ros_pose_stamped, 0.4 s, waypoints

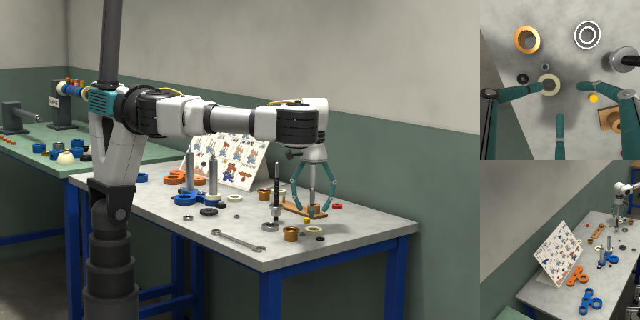R 507 -309 65, 1 0 -100, 69 73 1, 66, tips 0 -39 200, 34 20 199, -34 20 200. Base. Camera -895 -1839 644, 58 79 -21, 80 -59 1
pose: {position: {x: 0.5070, y: -0.3089, z: 0.0654}, orientation: {x: 0.369, y: 0.929, z: 0.002, w: 0.002}}
gripper: {position: 0.0655}
thumb: {thumb_x: 0.0000, thumb_y: -0.0390, thumb_z: 0.1997}
index: {index_x: 0.0340, index_y: 0.0195, index_z: 0.1994}
middle: {middle_x: -0.0340, middle_y: 0.0197, middle_z: 0.1995}
base: {forward: 0.0000, left: 0.0000, turn_left: 0.000}

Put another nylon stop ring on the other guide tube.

pose: {position: {x: 0.4937, y: -0.3319, z: 0.0473}, orientation: {x: 0.421, y: 0.907, z: -0.002, w: 0.001}}
gripper: {position: 0.0661}
thumb: {thumb_x: 0.0000, thumb_y: -0.0399, thumb_z: 0.1997}
index: {index_x: 0.0344, index_y: 0.0196, index_z: 0.1995}
middle: {middle_x: -0.0343, middle_y: 0.0199, middle_z: 0.1996}
base: {forward: -0.0002, left: 0.0006, turn_left: 0.000}
